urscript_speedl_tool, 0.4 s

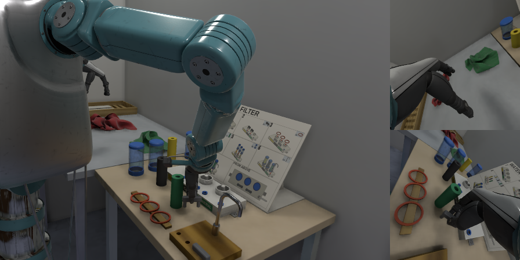R 19 419 773, 0 100 0, -5 0 100, 8, tips 14 34 124, 21 56 126, 4 58 125. L -395 234 1243, 0 100 0, -55 0 -84, 96, tips 15 12 123, 21 -106 124, 4 -106 125. Base. Camera 480, 2 28 96, 100 -7 0

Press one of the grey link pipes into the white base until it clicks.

speedl(in_tool([-0.095, 0.118, -0.060, 0.01, -0.01, 0.74]), a=5) # right
rq_move(255) # right
set_thumb([0.000, 0.000, 0.000]) # right
set_index([0.000, 0.000, 0.000]) # right
set_middle([0.000, 0.000, 0.000]) # right
speedl(in_tool([0.000, 0.000, 0.000, 0.00, 0.00, 0.00]), a=5) # left
rq_move(0) # left
set_thumb([0.000, 0.000, 0.000]) # left
set_index([0.000, 0.000, 0.000]) # left
set_middle([0.000, 0.000, 0.000]) # left
set_base([0.000, 0.000, 0.000])
